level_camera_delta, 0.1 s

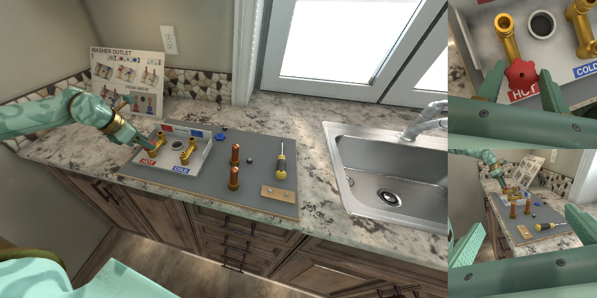R 376 206 63, -77 7 64, 59 -31 75, 110. L -264 385 432, 36 87 35, 70 0 -72, 46. Base. Camera 471, 0 69 72, 100 0 0

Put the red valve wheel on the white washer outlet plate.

R500500500 L500504500500500500490 B500500500
